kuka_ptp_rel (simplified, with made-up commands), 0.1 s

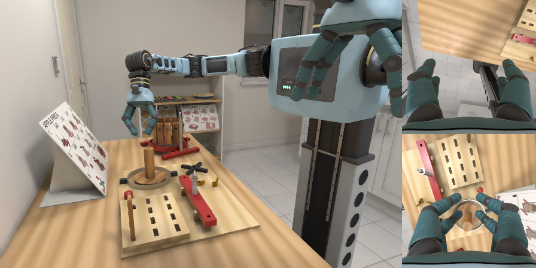R joints 77 64 -74 96 -84 78 -123, 522 -266 1002, 14 32 -94, 90 -44 -1, 24, tips 19 -20 131, 19 20 131, -19 20 131, -19 -20 131. L joints 126 66 -99 108 -68 108 -45, 409 291 1167, 0 0 -100, 0 -100 0, 112, tips 19 66 131, 19 -66 131, -19 -66 131, -19 66 131. Torso joints 722. Base. Camera 744 470 1212, -49 -82 -28, -86 51 0

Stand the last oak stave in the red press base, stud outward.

R: PTP_REL {A1 0.82, A2 -4.65, A3 -1.23, A4 -3.41, A5 0.26, A6 -1.42, A7 -0.38}
